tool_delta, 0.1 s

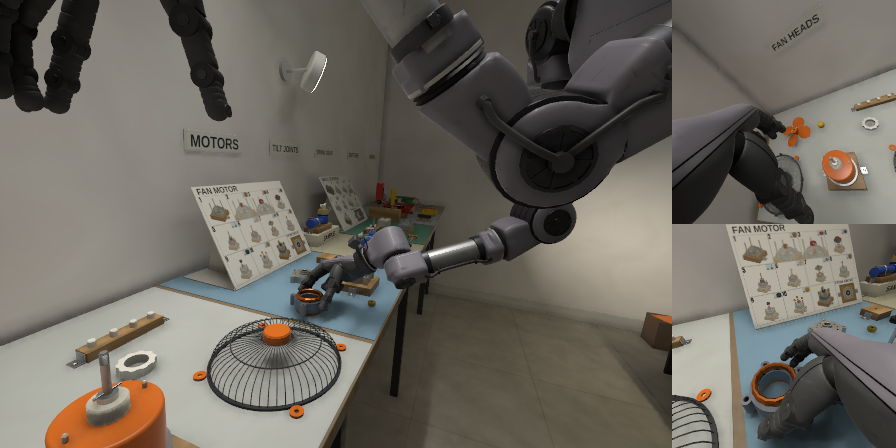R -37 325 717, -56 77 -31, -48 0 88, 85, tips 15 -4 125, 25 97 126, 5 97 126, -11 40 66, -27 37 59. L -144 -34 236, 0 100 0, 100 0 4, 96, tips 15 12 123, 26 -105 124, 5 -106 125, -16 -106 122, -40 -102 103. Base. Camera 360, 1 20 98, 100 -5 0

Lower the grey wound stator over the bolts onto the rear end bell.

R500499511500500500496t500499500i500501500m500500499r500499500l500501500 L500500500 B500500500
